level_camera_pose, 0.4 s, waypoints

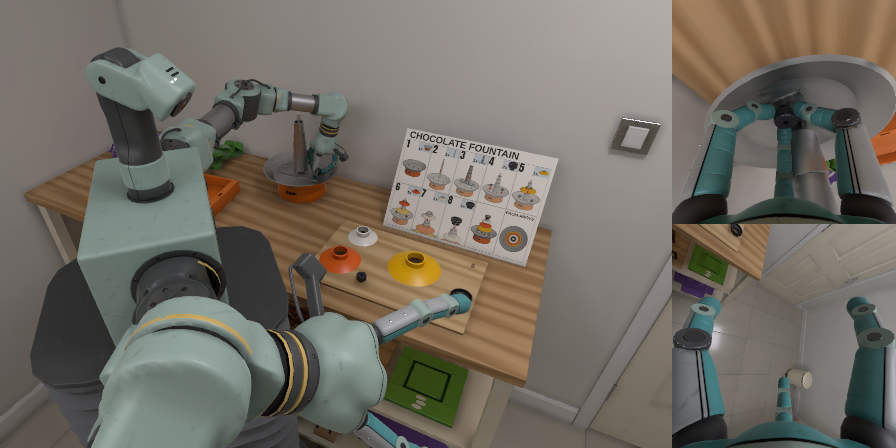R 72 373 270, 69 57 44, 70 -36 -62, 142, tips 0 -82 147, 71 41 147, -71 41 147. L -58 726 1284, -24 97 10, -31 2 -95, 22, tips 0 20 146, 15 -11 144, -16 -9 144. Camera 820, 0 59 81, 100 0 0
R518593318569557544570464438142t500500500i500500500m500500500 L486682571476597510469502405022t500500500i500500500m500500500

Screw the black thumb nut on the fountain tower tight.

R518593317569557544570464438142 L485681571476597510418486444005t500486493i487511492m515508493
